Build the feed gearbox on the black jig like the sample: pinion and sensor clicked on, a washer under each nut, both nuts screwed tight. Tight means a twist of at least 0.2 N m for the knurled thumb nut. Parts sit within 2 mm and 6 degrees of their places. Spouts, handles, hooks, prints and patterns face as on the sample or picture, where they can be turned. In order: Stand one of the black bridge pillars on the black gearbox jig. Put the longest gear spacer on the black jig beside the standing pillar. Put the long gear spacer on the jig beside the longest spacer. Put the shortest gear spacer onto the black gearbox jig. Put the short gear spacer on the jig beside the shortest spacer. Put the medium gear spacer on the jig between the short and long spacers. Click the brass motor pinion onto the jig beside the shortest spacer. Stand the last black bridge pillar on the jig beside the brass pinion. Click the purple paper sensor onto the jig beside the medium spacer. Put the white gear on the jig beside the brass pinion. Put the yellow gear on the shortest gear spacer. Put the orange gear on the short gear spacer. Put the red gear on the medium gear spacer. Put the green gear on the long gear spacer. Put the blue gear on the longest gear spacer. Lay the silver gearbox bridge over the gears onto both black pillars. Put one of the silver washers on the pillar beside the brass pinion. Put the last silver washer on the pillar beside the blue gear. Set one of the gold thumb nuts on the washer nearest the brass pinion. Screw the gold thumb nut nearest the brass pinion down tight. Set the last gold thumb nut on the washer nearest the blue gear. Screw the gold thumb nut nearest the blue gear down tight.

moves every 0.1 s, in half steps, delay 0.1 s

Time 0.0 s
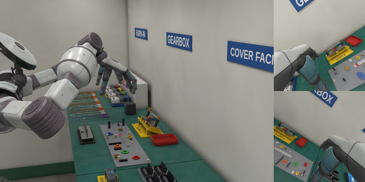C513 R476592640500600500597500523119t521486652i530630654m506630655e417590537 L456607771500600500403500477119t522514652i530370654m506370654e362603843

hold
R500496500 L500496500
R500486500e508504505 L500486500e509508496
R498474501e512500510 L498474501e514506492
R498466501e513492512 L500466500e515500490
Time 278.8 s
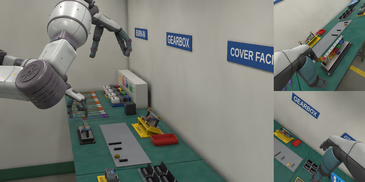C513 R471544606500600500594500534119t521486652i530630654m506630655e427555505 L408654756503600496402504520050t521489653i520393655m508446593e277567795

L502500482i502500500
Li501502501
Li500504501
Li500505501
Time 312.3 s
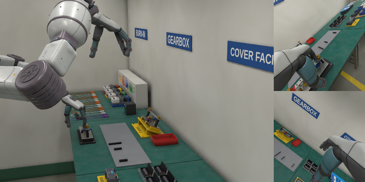C513 R471544606500600500594500534119t521486652i530630654m506630655e427555505 L413654710502600496402503521046t521489653i521400655m509446593e304578795

L527500498i499491500
L525500488i500490499
L522500479
L513500473i501494499e530504495
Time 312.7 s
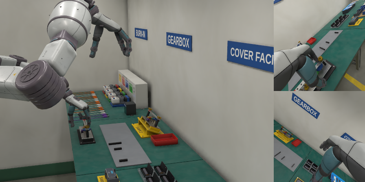C513 R471544606500600500594500534119t521486652i530630654m506630655e427555505 L419654710502600496402503520050t521489653i520393654m509446593e308579794

L506500470e526502496
L496498474i502500500
L489500476i501503501
L485500482i501504501
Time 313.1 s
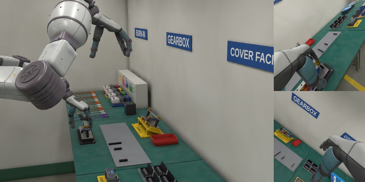C513 R471544606500600500594500534119t521486652i530630654m506630655e427555505 L419654704502600496402503521053t521489653i521388654m509446593e314580793

L480502486i501506501
L476500494i501507501
L475500501i500509501
L476500511i500510500
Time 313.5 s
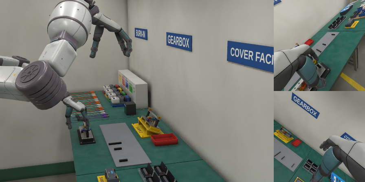C513 R471544606500600500594500534119t521486652i530630654m506630655e427555505 L415654702502600496402503521052t521489653i523389655m509446593e312581794

L480502521i499508500
L488502524i499505499
L496500527i498502500
L504500528i498500500
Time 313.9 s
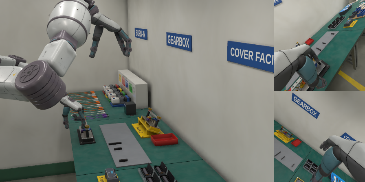C513 R471544606500600500594500534119t521486652i530630654m506630655e427555505 L411654705502600496402503521047t521490653i523399654m509446593e307580794

L509500524i498498500
L515500518i499496500
L522500513i499494500
L526500505i500494500
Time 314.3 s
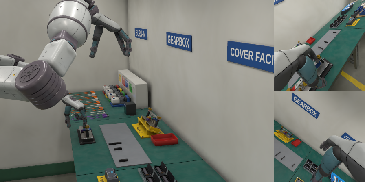C513 R471544606500600500594500534119t521486652i530630654m506630655e427555505 L413654710502600496402503521046t521489653i521401655m509446593e304578795

L527500498i500491500
L525500486i500490500
L520500479i500491499e533502496
L513500473i501493499
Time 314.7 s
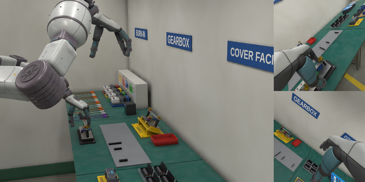C513 R471544606500600500594500534119t521486652i530630654m506630655e427555505 L419654710502600496402503520049t521489653i520394655m509446593e308579794

L506500472
L496500474i502501500
L490500478
L485500482i501504501
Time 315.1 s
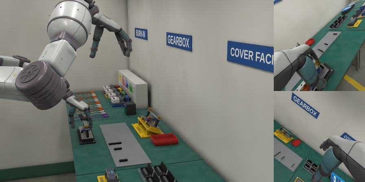C513 R471544606500600500594500534119t521486652i530630654m506630655e427555505 L419654704502600496402503521052t521489653i521388654m509446593e313580794

L480500486i501505501
L476500492i501507501
L475500501i500509501
L476500511i500510501
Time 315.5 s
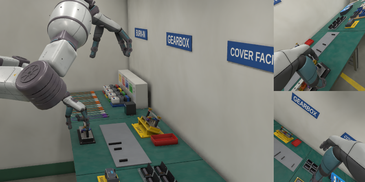C513 R471544606500600500594500534119t521486652i530630654m506630655e427555505 L415654702502600496402503521052t521489653i523389654m509446593e312581794

L479500519i499509500
L486502525
L494502530i498504500
L503500529i498501500
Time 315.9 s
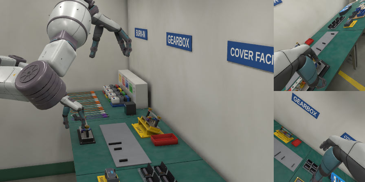C513 R471544606500600500594500534119t521486652i530630654m506630655e427555505 L411654706502600496402503521047t521490653i522399655m509446593e305579795

L510500522i499499500
L517500517i499497500
L520500514i499496500
L524500506i499493500
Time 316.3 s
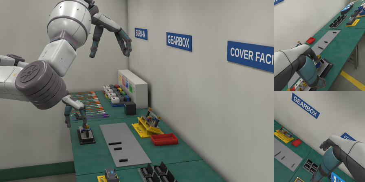C513 R471544606500600500594500534119t521486652i530630654m506630655e427555505 L414654710502600496402503521046t521489653i521402655m509446593e304578795

L527500498i499491500e527498498
L525500488i500490499
L522500479i500490499
L513500473i501492499
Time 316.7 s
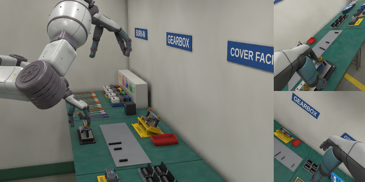C513 R471544606500600500594500534119t521486652i530630654m506630655e427555505 L419654710502600496402503520049t521489653i520395654m509446593e308578795

L504500473
L500498483i502500500
L500498494i501502501
Li501504501
